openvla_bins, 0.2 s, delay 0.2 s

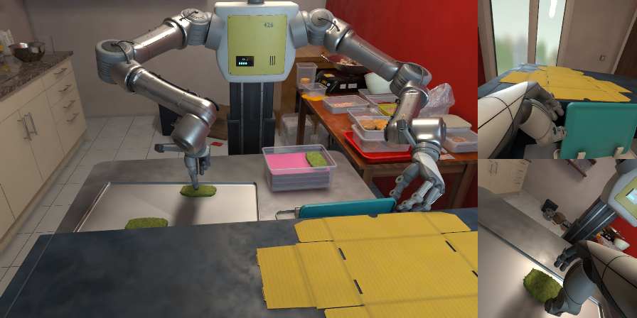R -131 59 1044, 2 86 50, 5 -50 86, 65, tips 12 10 134, 25 91 135, 7 91 135, -11 43 71. L 376 108 791, -66 75 8, -25 -32 91, 22, tips 15 -32 135, 26 -70 135, 7 -69 135, -11 -44 71. Base. Camera 614, -1 -87 -48

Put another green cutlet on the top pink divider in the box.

128 134 129 129 127 129 153 128 130 128 128 127 128 128 127 128 128 128 128 128 128 128 128 128 128 53 128 128 128 128 128 128 128 128 128 128 128 128 128 128 128
